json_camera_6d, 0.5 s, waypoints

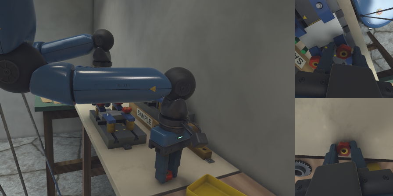R 47 185 521, -9 96 27, 76 -11 64, 30. L -171 16 789, -8 96 27, -98 -13 14, 40. Base. Camera 1046, 8 -96 -27
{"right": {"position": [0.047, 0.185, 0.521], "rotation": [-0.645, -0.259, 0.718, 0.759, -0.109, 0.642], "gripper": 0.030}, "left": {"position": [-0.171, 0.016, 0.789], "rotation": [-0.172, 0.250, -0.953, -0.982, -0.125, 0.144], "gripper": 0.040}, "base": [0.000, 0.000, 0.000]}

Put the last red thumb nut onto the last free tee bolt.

{"right": {"position": [0.048, 0.130, 0.509], "rotation": [-0.665, -0.256, 0.702, 0.742, -0.117, 0.660], "gripper": 0.000}, "left": {"position": [-0.177, -0.023, 0.819], "rotation": [-0.157, 0.252, -0.955, -0.984, -0.120, 0.130], "gripper": 0.040}, "base": [0.000, 0.000, 0.000]}
